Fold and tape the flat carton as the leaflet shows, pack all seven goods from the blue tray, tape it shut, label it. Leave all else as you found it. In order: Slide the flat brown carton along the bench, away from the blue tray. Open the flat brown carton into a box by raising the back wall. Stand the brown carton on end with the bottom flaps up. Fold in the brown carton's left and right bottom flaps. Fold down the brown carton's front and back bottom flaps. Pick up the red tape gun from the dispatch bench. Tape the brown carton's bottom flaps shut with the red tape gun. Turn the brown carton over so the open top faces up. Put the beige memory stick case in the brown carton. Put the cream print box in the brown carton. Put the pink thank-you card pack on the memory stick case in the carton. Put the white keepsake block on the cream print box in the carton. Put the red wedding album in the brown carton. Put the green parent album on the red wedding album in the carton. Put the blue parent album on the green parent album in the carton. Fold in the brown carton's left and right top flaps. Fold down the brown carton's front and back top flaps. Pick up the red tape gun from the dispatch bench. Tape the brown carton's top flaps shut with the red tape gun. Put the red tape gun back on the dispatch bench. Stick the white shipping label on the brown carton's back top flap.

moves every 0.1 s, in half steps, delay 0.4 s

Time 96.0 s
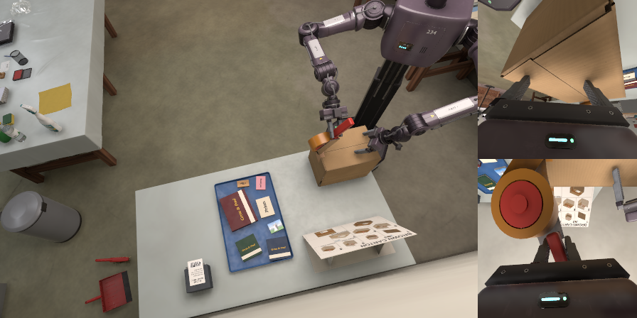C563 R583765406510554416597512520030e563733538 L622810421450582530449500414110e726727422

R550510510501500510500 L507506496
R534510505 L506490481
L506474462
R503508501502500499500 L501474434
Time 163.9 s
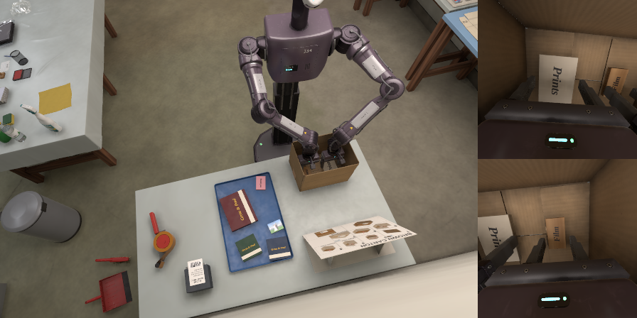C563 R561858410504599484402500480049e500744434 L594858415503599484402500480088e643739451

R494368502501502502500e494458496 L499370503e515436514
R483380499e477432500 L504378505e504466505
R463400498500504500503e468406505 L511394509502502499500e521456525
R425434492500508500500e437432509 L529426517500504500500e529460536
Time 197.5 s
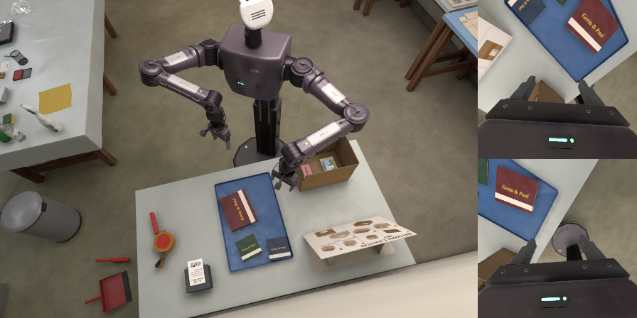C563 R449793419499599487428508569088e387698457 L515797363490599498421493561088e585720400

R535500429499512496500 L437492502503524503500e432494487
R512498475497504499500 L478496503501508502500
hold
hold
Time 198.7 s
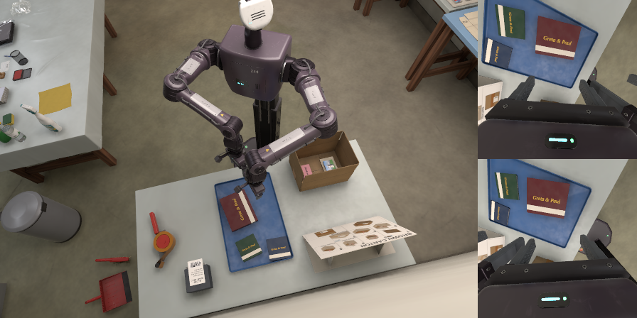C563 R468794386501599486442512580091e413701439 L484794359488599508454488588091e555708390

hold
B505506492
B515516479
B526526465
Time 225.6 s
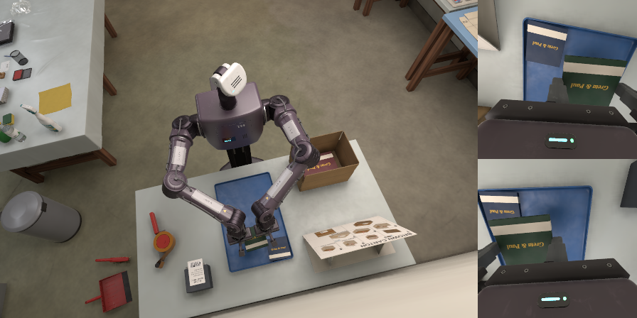C563 R469836308502600493403500477000e407742350 L500837316501600493403499475000e542737375

R557436555501522496500e541446522 L537436528499524503500
R557436555501522496500e543446528 L535436528501526502500
R556436553501524496500e544450529 L532436527501526504500
R555434551499524496500e545452533 L531436528501526504500
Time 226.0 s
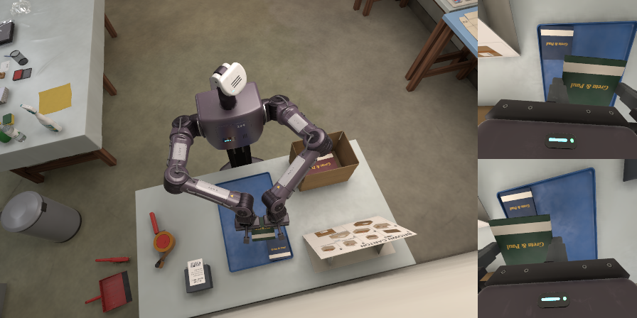C563 R478823319501600493400500495000e413732352 L510823321500600493400499494000e552727383

R555434551499522496500e547450539 L531436530501526502500
R552440548499520496500e543458538 L529442528501524504500
R536462530499512496500e527478523 L513462519501514504500
R517484511501504496500
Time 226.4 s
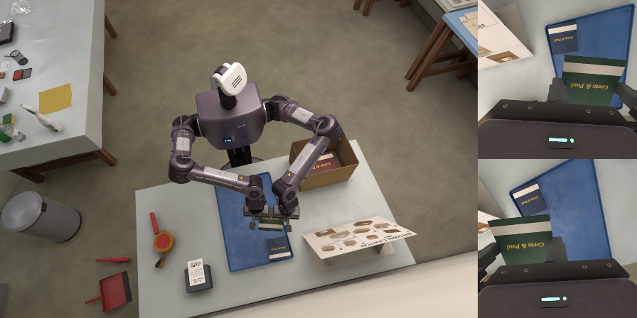C563 R489810330499600493401500513000e421720358 L521810326498600493401499512000e561719392

hold
hold
hold
hold
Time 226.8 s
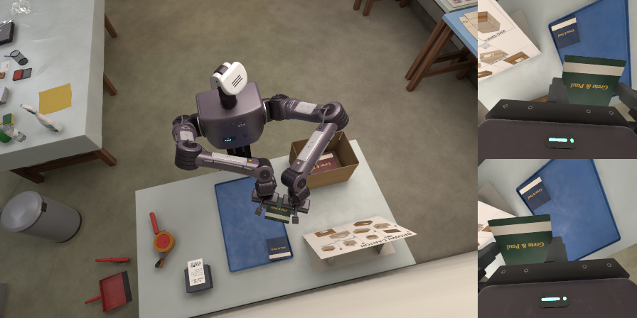C563 R498799339498600492404500527000e429711365 L529799331497600493404499526000e566714400

B497503506
B490509519
B482516534
B475522548
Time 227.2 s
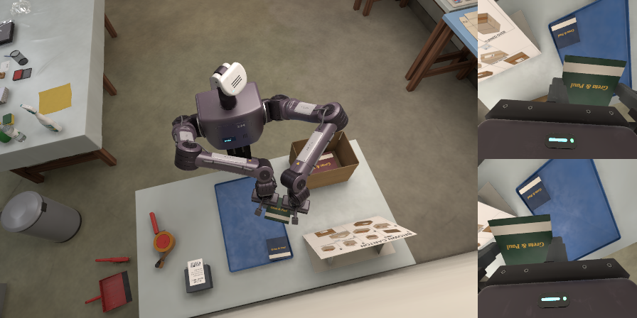C563 R498799339498600493404500528000e428711365 L528799330497600494404499527000e565714400

L497494516499502504500 B469527559
L496496512 B465530566
B463531569
B464531569
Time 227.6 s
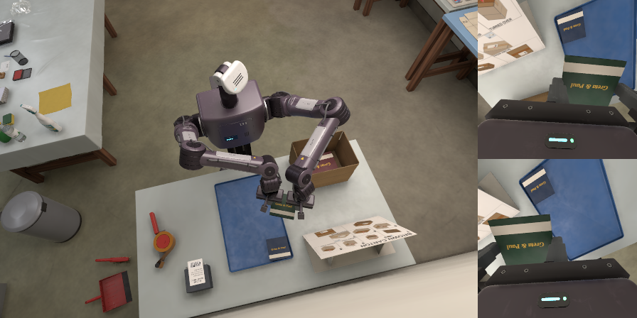C563 R506799345499600494403500522000e436711368 L537799338498600494402499521000e571714411

B465529566
B469526559
B475522548
B482516536
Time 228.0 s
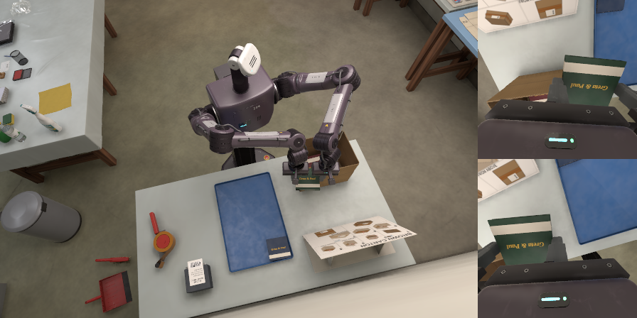C563 R537799375500600493400500503000e462711383 L568799374499600493400499502000e586714451

B489510522
hold
hold
hold
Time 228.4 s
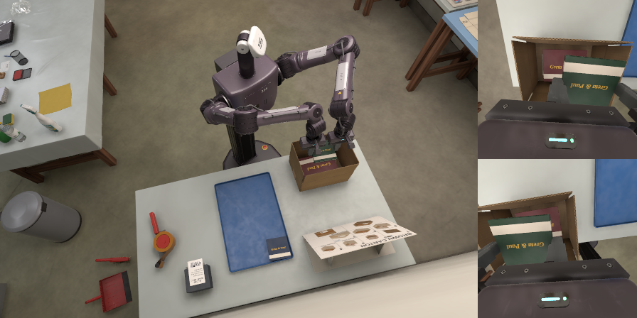C563 R558798407501600493401500484000e483711400 L589799412500600493401499484000e593714489

R506496504
hold
hold
hold
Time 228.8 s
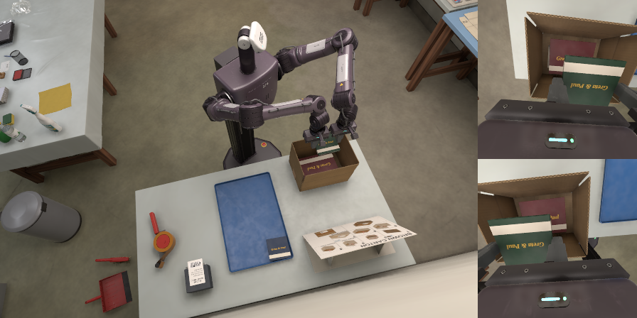C563 R561799413501600493402500480000e487711404 L592799419500600493402499480000e593714497

hold
hold
hold
hold
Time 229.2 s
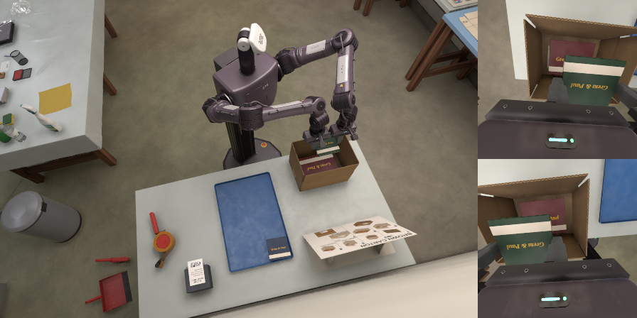C563 R561799413501600493402500481000e487711404 L592799419500600493402499480000e593714498

hold
hold
hold
hold
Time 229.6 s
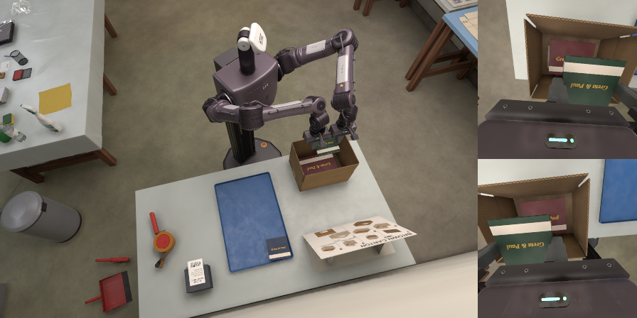C563 R561799412501600493402500481000e487711404 L592799419500600493402499480000e593714498

R502518499 L484520495
R501544497 L481546494499500503500
R504564499499498496500 L484566495
R504572501 L486576496
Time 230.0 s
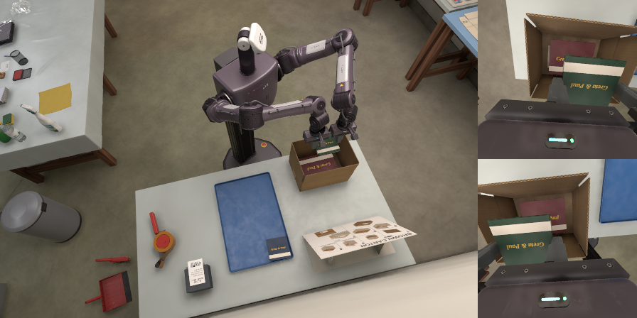C563 R561799413501600493402500481000e488711404 L592799419500600493402499480000e593714498

R505580502 L485582501
R506582504 L485582501
R506582504 L485584501e516558480
R505582502 L487586498
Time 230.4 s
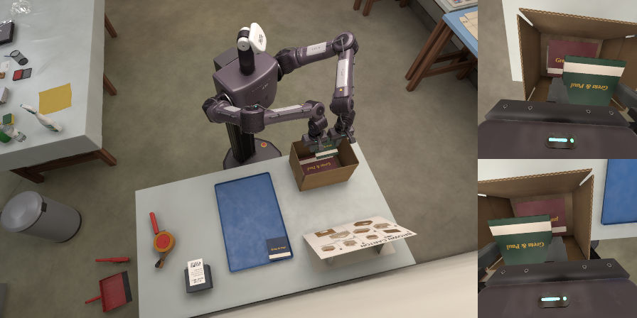C563 R560808412501600493402500480000e489716402 L592808418501600493402499479000e595718496

R505584502e520548497 L487586498
R506582504e522546503 L487582498
R506574504501500496500 L487576500
R507564502 L487566500
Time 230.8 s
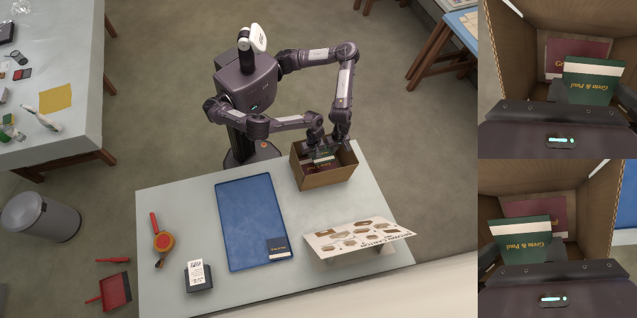C563 R560826412501600493402500480000e493726399 L592827418501600493402499479000e598728492

R505550502e509548497 L485552499
R505536502e504544492 L487536498e501534489
R503518501e500526494 L491518499e504530501
R498502501 L496504501e503518503
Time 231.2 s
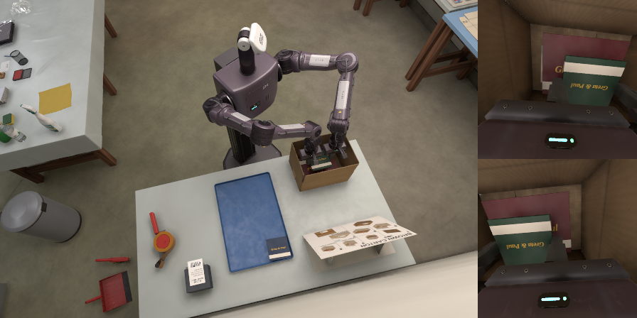C563 R560845412501600493402500480000e498736399 L592845418500600493402499479000e600738488

R494496500 L501498502e504510505
R489496499 L503496503e500504500
hold
hold
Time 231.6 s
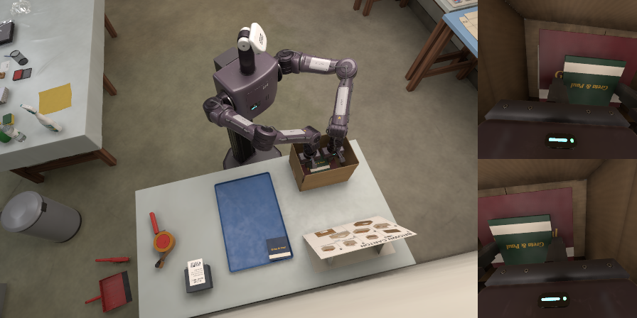C563 R560854412502600493402500480000e499744398 L592854418500600493402499480000e600744486

hold
hold
hold
hold
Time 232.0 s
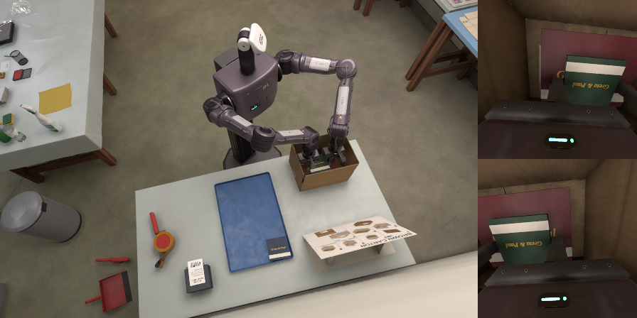C563 R559854412503600493402501480000e497744397 L592854419499600492402498480000e601745487

hold
R494498500 L494498500
R491498499
hold
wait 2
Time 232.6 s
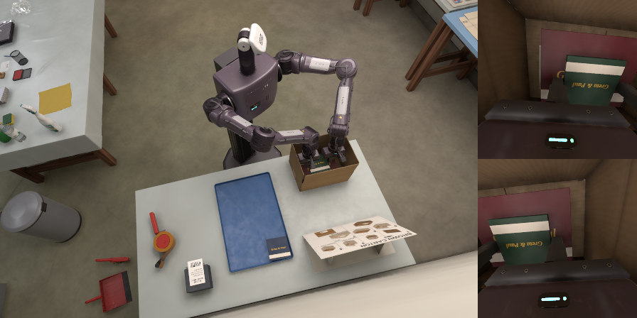C563 R559854412503600493402501480000e497744397 L592854418499600492402498480000e601745487

R498470501 L498468501
R498436501 L498434501
R496408501 L496406501
R496392501 L494392502
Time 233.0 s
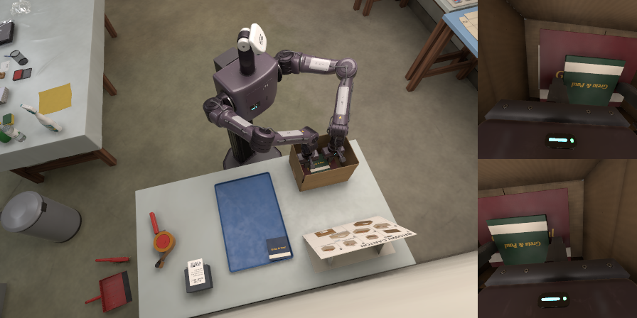C563 R559853411503600493402502480000e497744396 L592854418499600492402498480000e600745487

R496382501e479434505 L496382501
R496380501e478432510 L498380501
R498380501e479438513 L497380499
R494388496e475442515 L494388496
